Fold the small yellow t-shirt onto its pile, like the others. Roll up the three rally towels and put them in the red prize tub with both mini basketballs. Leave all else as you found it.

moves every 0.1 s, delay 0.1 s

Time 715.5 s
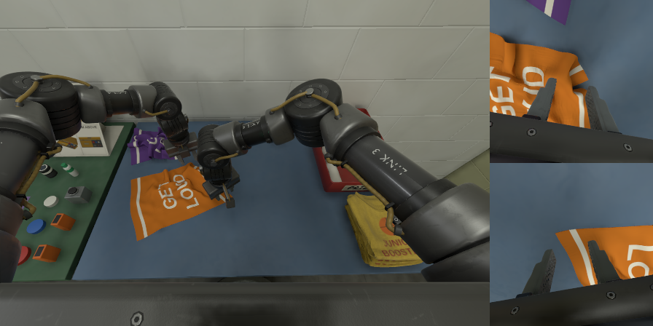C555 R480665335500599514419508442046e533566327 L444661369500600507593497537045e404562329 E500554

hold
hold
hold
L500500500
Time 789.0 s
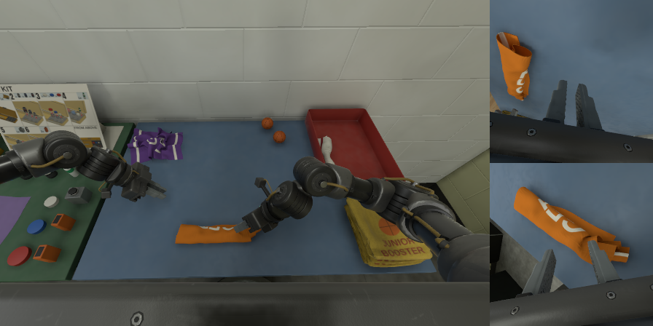C555 R495659304445584499564543564049e593613304 L429657333550587502486506599014e356577288 E500554

R490500498508487495503e481481524 L499500523509516507500
R490500499508487495500e479483521 L498500522509516508500
R490501499508487495503e477483521 L498501522508516508500
R489501498507486495500e475480521 L498500523508517508500
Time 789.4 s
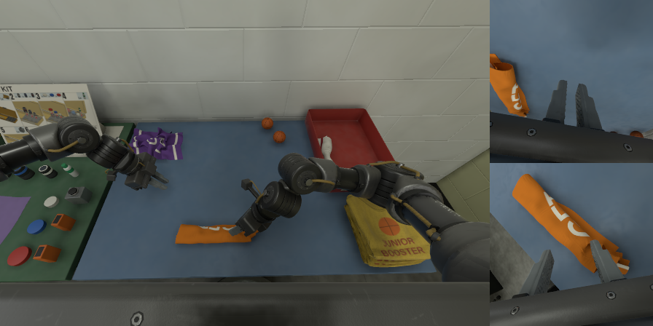C555 R491659303451587499553531579055e584606313 L428657342541591502509494599014e361576296 E500554

R489502498507486495503e475479520 L499501523508517507497
R488502499507486494500e472482517 L498501523508517508500
R488502499507487494503e471487513 L498502523507517508500
R488502498506486495500e470485511 L498502522507517508500
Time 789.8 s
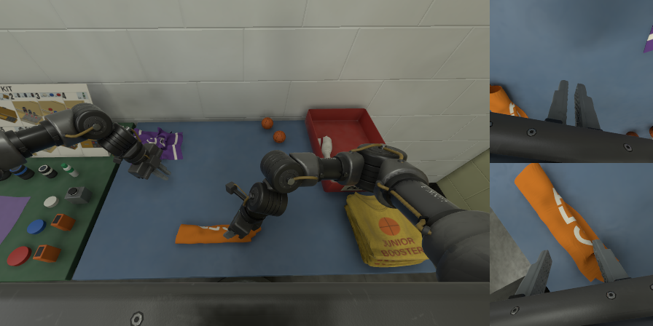C555 R486660303458591499539519590061e573599320 L427658351532595503534486593011e368574304 E500554

R488503498506486495503e470481512 L499502523507517507500
R487504499506485494500e469482511 L499502523507518508500
R486504499506485494503e468486507 L498503524506518508500
R486504498505485494500e468485506 L498504523505518508500
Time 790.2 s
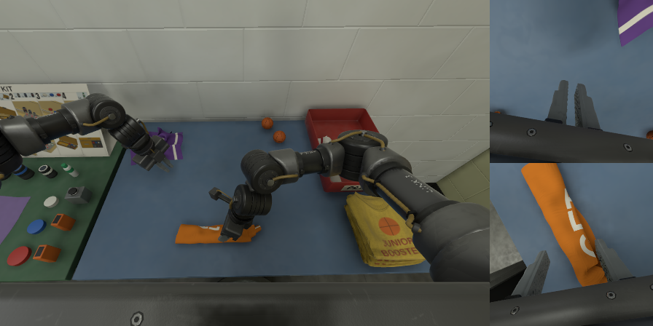C555 R481661302466594499521509597067e561592324 L427659361523597505557482580011e376572312 E500554

R486505498505486495503e468481506 L498504523505518508500
R485506498505485495500e468484504 L499504523505518508500
R486506499505486495500 L498505523505518508500
R491504499503491496500 L498506523504518508500
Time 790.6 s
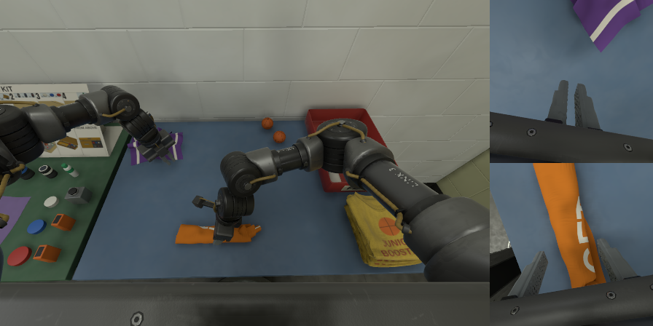C555 R475664302473596499501501600070e549586326 L426661370514599506577485562011e385570319 E500554

L498505524504519508500
L499506523504519508500
L500507523504518508500
L499508524503518508500
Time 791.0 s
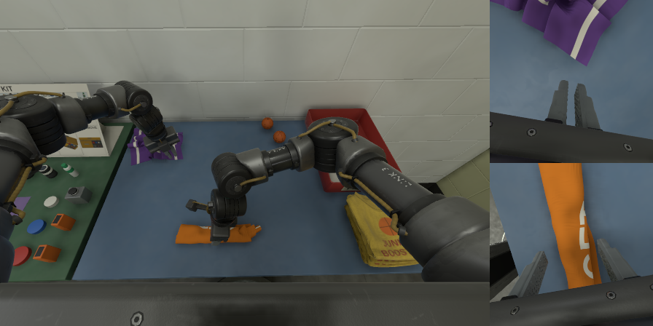C555 R474664302475597499498500600070e547586325 L425664379506599509592491539011e395569324 E500554

L498508522502517508500
L499505514502512506500
L500502505
hold
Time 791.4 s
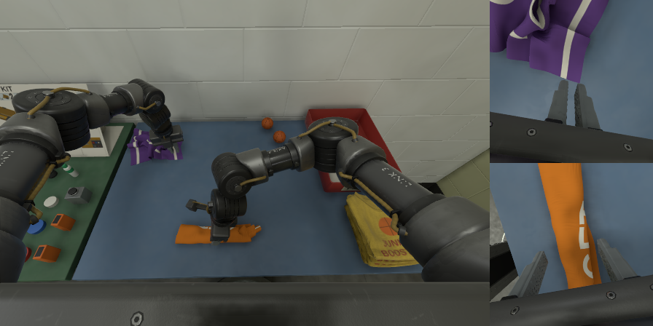C555 R474664301474597499498500600070e546586325 L425666385499599511597498523011e404569327 E500554

hold
hold
R500507500 L500506501499500500500
R499514501 L499512502498501500500
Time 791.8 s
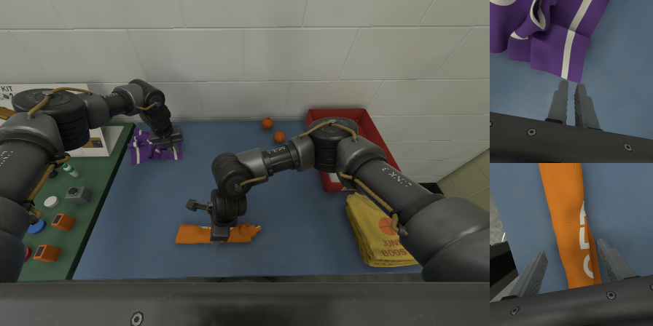C554 R474665302474597499498500600070e547587325 L425666386499599510597498523011e405570328 E500554

R499518501 L499517503498502500500
R499517501 L499516504499502500500
R499518500 L499516503499502500500
R499517500 L499514502
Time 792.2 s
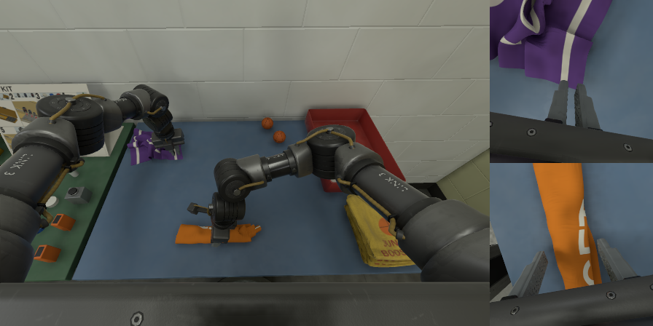C555 R474672302475597499498500600070e547591323 L424673387500600508598499521011e412575328 E500554

R499513500 L500511502499501500500
R500509500 L500508501
R500506500 L500506500
R501505500500500500497 L500505500
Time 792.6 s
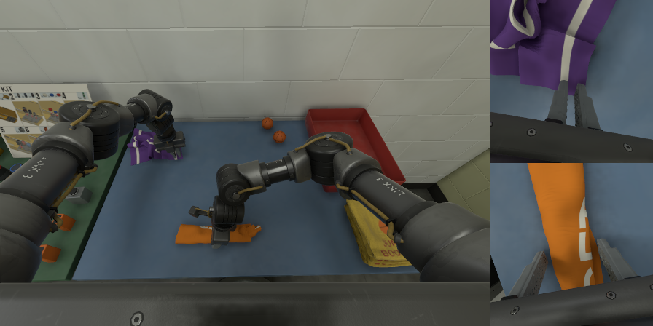C555 R473676302474597499498500600070e547594322 L424677387500600507598499520011e416578328 E500554

R500503500 L500505500
L500504500
R500500500500500501497
R500500500500500501497 L499501499500500500497
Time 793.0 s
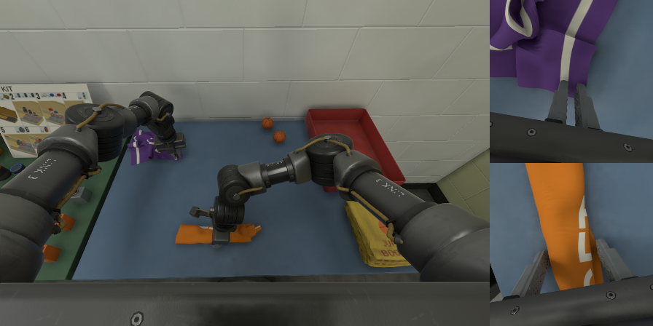C554 R473677302474597499498500600066e548595322 L424678387500600507598499520011e418579328 E500554

R500500500 L499501499500500500509
R500500500500500500497
hold
R500500500500500500497 L500501500
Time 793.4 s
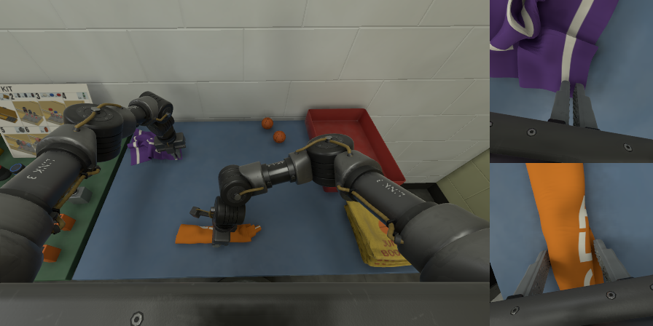C554 R473677302474596499498500600061e548595322 L424678387500600507598499520010e417579328 E500554

hold
R500500500500500500497
hold
R500500500500500500497
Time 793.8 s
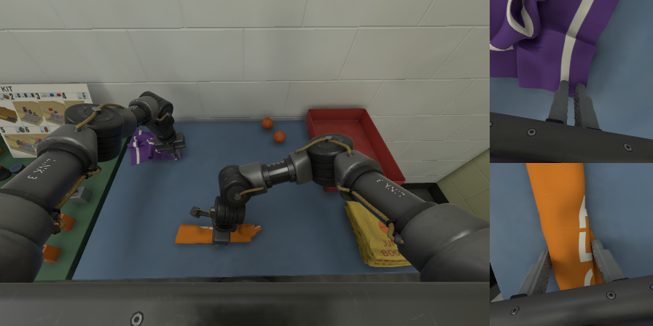C554 R473677302474596499498500600055e548595322 L424678387500600507598499520010e418579328 E500554

hold
R500500500500500500497
hold
R500500500500500499497
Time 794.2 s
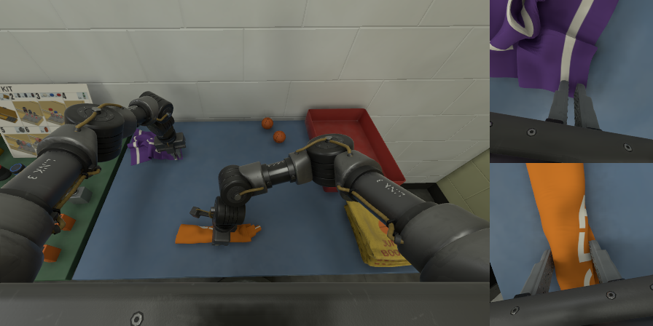C554 R473677302474596499498500600049e548595322 L424678387500600507598499520010e418579328 E500554

hold
R500500500500500500497
R500500500
R500500500500500500497
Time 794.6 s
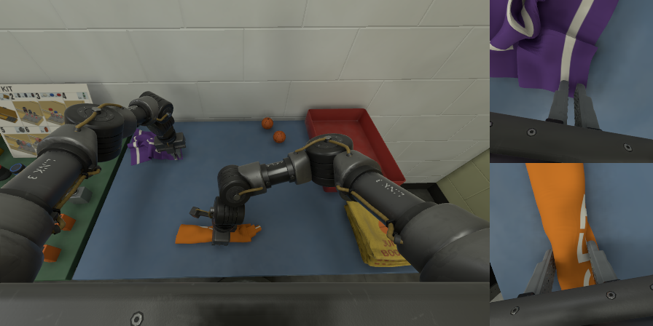C554 R473677302474597499498500600043e548595322 L424678387500600507598499520010e418579328 E500554

hold
R500500500500500500497
L500501499
R500500500500500500497 L500502497
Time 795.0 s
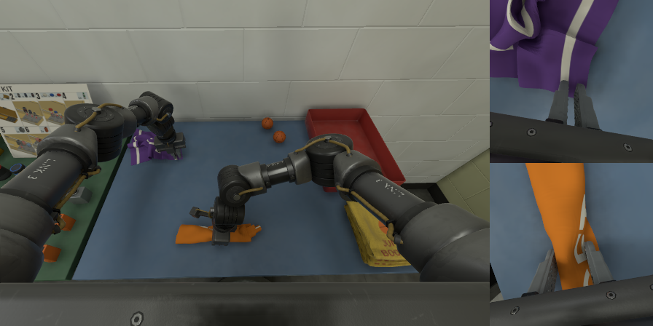C554 R473677302474597499498500600037e548595322 L424678387500600507598499520010e418579328 E500554

L500502494
R499500500500500500497 L500501492499500500500
L501501491
R500500501500500500497 L501501492
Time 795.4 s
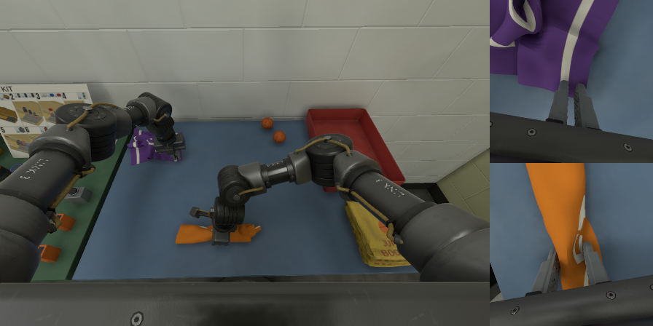C554 R473677302474597499498500600031e548595322 L424678385500600506598499520010e413578328 E500554

L501501491499500500500
R500500500500500500497 L501501491
L501501490498500500500
R500500500500500500497 L502501490
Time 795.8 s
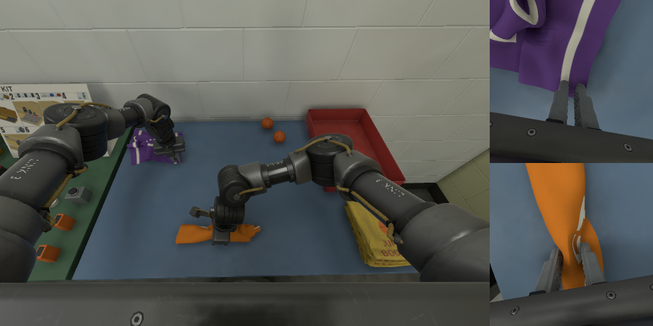C554 R473677302474597499498500600026e547595322 L424678381499600505598500520010e409578327 E500554

L501501490499499499500
R500500500500500500497 L501501490499498500500
L501501489
R500500500500500500497 L502501489498499500500
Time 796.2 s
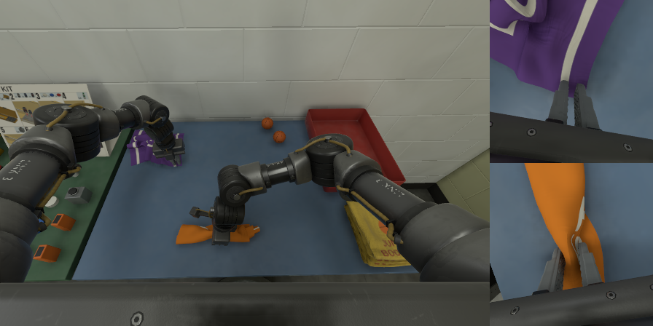C554 R473677302474597499498500600020e548595322 L425678377499600504598500521010e406577326 E500554

L502501489498499499500
R500500500500500500497 L503501489
L502501489499498500500
R500500500500500500497 L502501488499498500500
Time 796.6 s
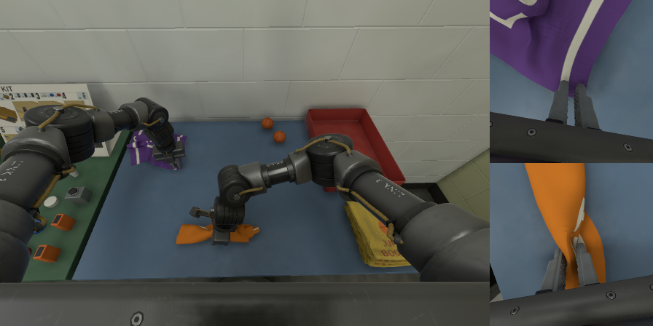C555 R473677302474597499498500600015e548595321 L426678373500600502597500523010e402577325 E500554

R500499500 L502501488499498500500
R500497500500500500497 L503501489499498500500
R500494500 L502501489499498500500
R501489501500500500497 L503501489499498500500e495498499
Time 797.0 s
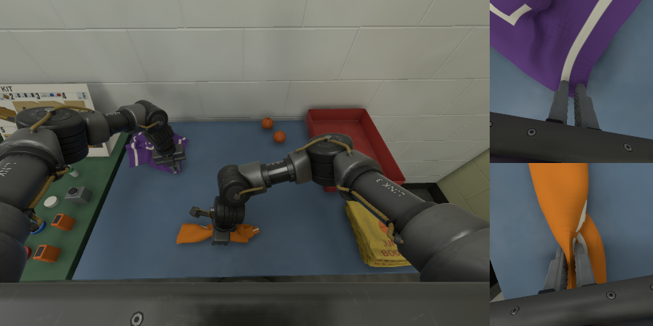C555 R473676302474597499498500600011e548594322 L427678369500600501597500525010e399577324 E500554

R502485501 L502501489
R503483501500500500497 L503501490499498500500
R503482502 L503501490
R504480503e502483508 L504501490500498500500
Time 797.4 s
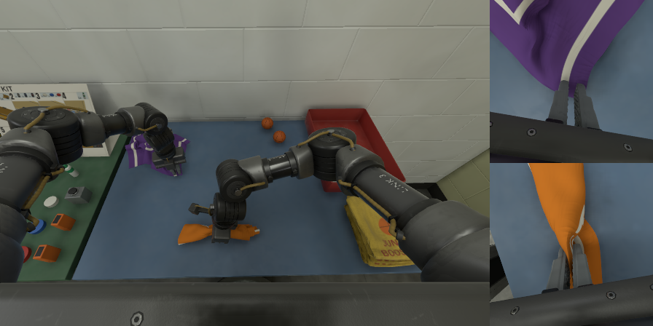C554 R474669302474597499498500600006e548590324 L428678365500600500596500527010e397577323 E500554

R507479504500501500500 L504501490500498500500
R511477506500503499500 L504501490500497500500
R514476508500504499507e509476510 L505502489
R517474510500505499500e512467513 L505502489500497499500
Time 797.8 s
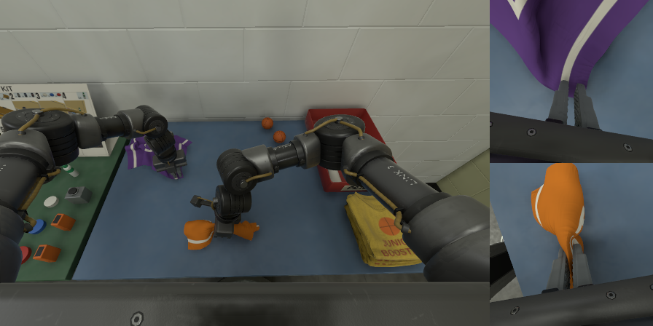C555 R478660305475597501501500600006e551582328 L429678361499600501595500530010e395577322 E500554

R520475511500506499500e514469511 L505501490
R522476513500507499500e519474509 L505501490499497500500
R523479513499507499500e520472508 L506502490499497500500
R525480514500508500500e521468507 L506502490500497500500
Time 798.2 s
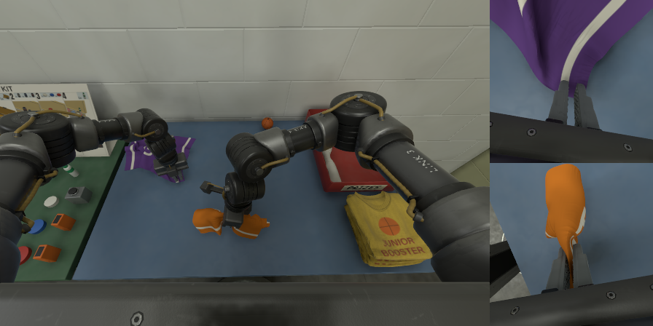C554 R487651310476597503510500599006e558571331 L431678358500600500594500534010e394578321 E500554

R527482515500509499500e524471506 L506501490500497500500
R530484517500510499500 L507501490500497500500
R533485519499512499500 L507502490500497500500
R537486522500514499500 L507502490500497500500
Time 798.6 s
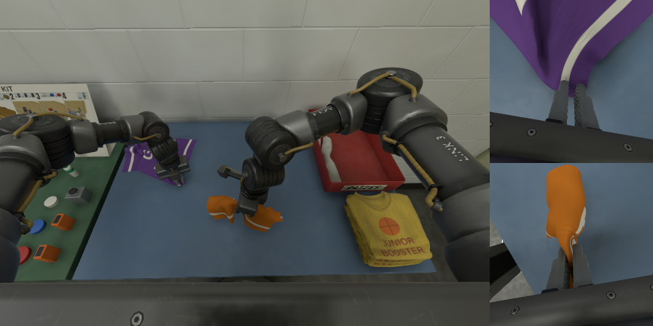C554 R499644316477597506524500597006e569561333 L434678354500600501593500538010e393578321 E500554

R540486523500515499500 L507501490499496500500
R542488525500516499500 L507502490499496500500
R540489524500516499500 L507502491500496500500
R528494516500511499500
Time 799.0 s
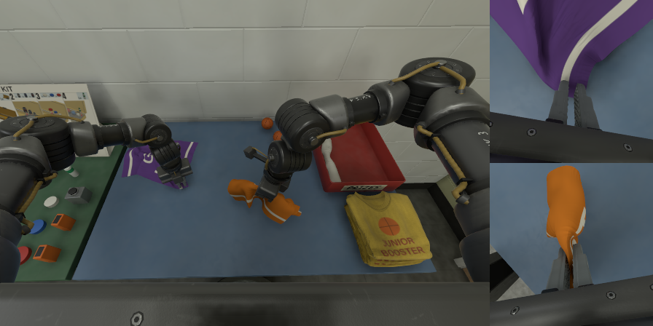C554 R515639326480597511544499590006e585557331 L436678351500600500591500542010e393579320 E500554

L502502497
R501500501
hold
R499500500
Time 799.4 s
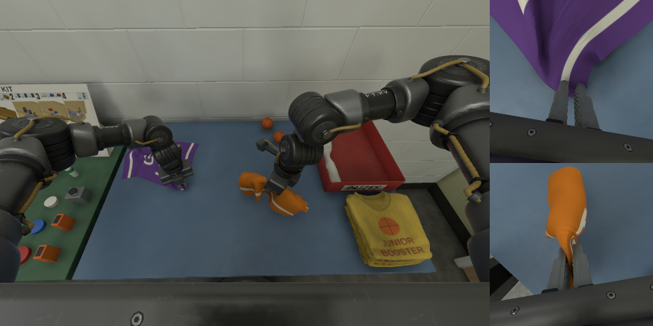C554 R518638327481598511548499588006e588556330 L437678350500600501590500543010e393580320 E500554

hold
hold
hold
R499501500
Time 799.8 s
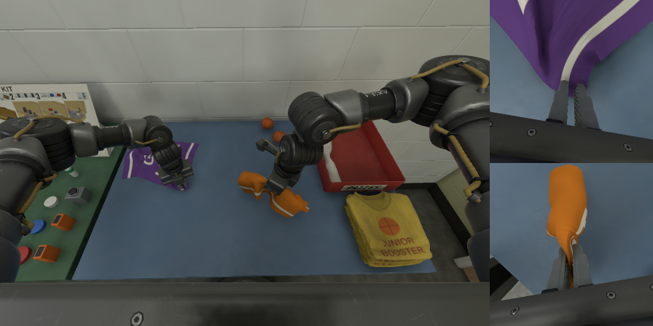C554 R518638327481597511548499588006e588556330 L437678350500600501590500543010e393580320 E500554

hold
hold
hold
hold
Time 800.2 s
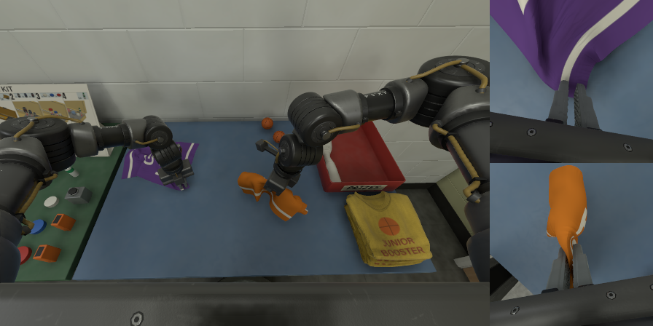C554 R517639327481598511548499588006e588556330 L437678350500600501590500543010e393580320 E500554

hold
hold
hold
hold
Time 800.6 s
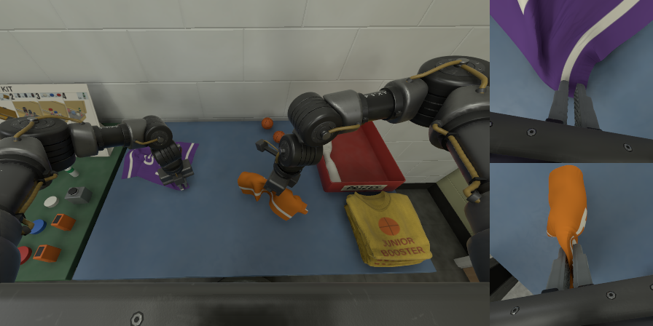C554 R517639327481597511548499588006e588556330 L437678350500600501590500543010e393580320 E500554

hold
hold
hold
hold
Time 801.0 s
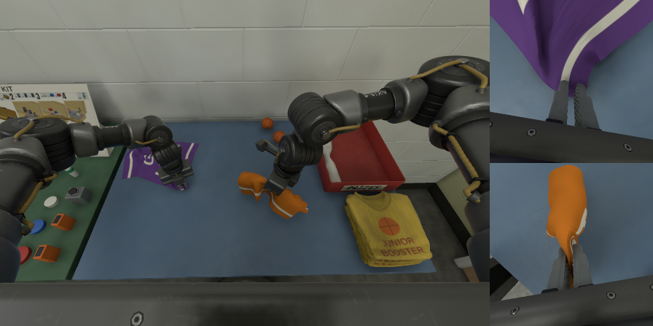C554 R517639327481597511548499588006e588556330 L437678350500600501590500543010e393580320 E500554

hold
hold
hold
hold
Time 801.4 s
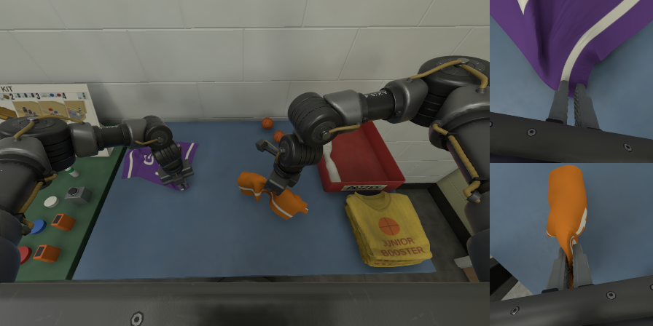C554 R517639327481597511548499588006e588556330 L437678350500600501590500543010e393580320 E500554

R516493511501508500500 L505502496500498500500
R531486522501516501500 L511502492500495500500
R541482529501520501500e540482487 L516502489499493500500e504504500
R542484529500520501500e537483485 L518502489499493500500e505503501
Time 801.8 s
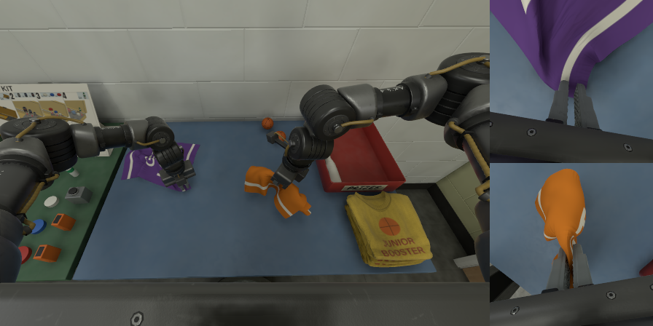C554 R527634334482597515562499579006e598552327 L440678348500600500588500548010e394581321 E500554

R542485529501519501500 L517502491500494500500e508505502
R541487528501518501500 L516502492500494500500
R542489527501518500500 L516502492500494500500
R543492527501517500500 L517502492500494500500
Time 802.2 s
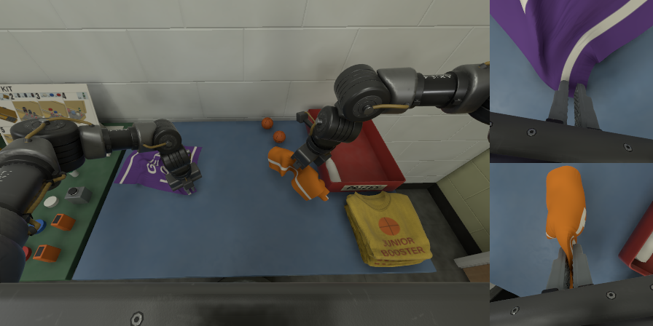C554 R544629345486597520580499560006e612548320 L446678344500600501583500555010e397582322 E500554

R543495527501515501500 L518502493500494500500
R543497527501515501500 L518502494499494500500
R545499527501514500500 L518502495499495499500
R546500528501514500500e519499485 L518502496500495499500
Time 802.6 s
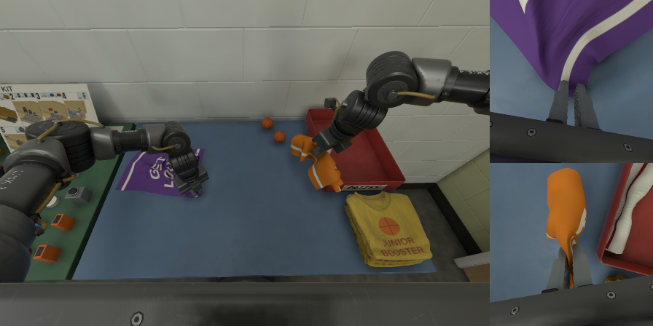C554 R561627356489597524590500543006e621548313 L453678342500600500579500561010e402584323 E500554

R548502528501514500500e518499485 L518502496500495500500
R550503529502514499500e515500487 L519502496500495500500
R551505528502513499500e512502489 L518502497500495500500
R551504528502512499500 L519502497500495500500e516499505
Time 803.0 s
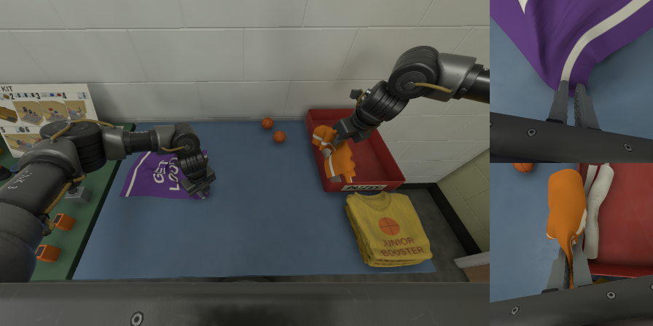C554 R581629367494596527597499525006e628548308 L460678341500600500575500567010e407585324 E500554

R549505526501511500500 L519502497500495500500e518494507
R546506525501510500500 L519502497500495500500e518495506
R543508521501509500500 L519502498500496499500
R540509519501507500500 L519502498500496499500
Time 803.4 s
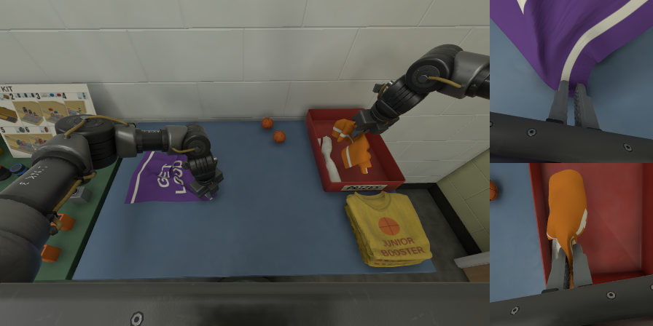C554 R600631377498596528599499511006e630549306 L467678340500600501570500571010e414584326 E500554

R535511516501505500500 L520502498500496500500
R531514514501504500500 L520502498499495500500
R529520512500504500500 L520502498499496500500
R527524511500503501500 L520502499500496500500
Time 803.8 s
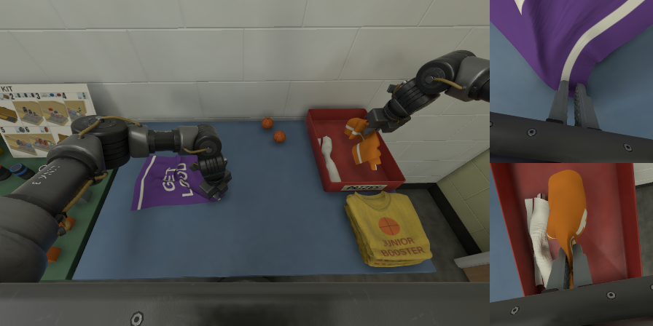C554 R614637382499596529600499505006e630553306 L475678339500600500566500575010e421585327 E500554

R524528509 L521502499500496500500e520498503
R521529507501501500500 L520502500500496499500e521492505
R513519504 L513502500e514494503
hold
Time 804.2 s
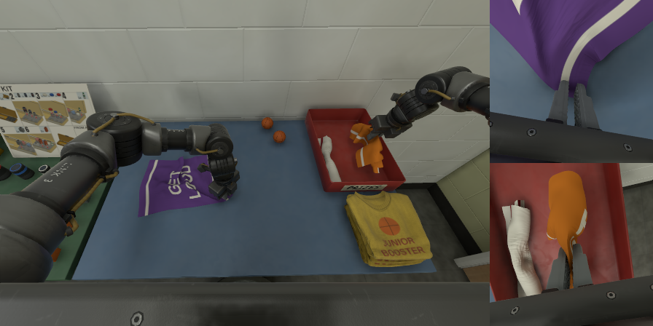C555 R622647385499596529600500503006e627559307 L481678339500600500562500578010e428583328 E500554

hold
R498500499
R499500500 L500502500500500500500
hold
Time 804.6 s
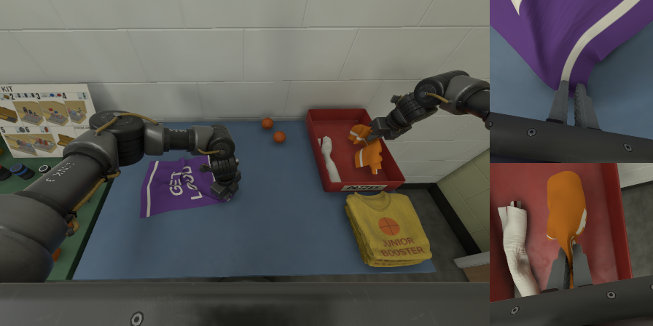C554 R622648385499596530600500503006e628559307 L482678339500600500562500578010e429583328 E500554

hold
R500499501
hold
hold
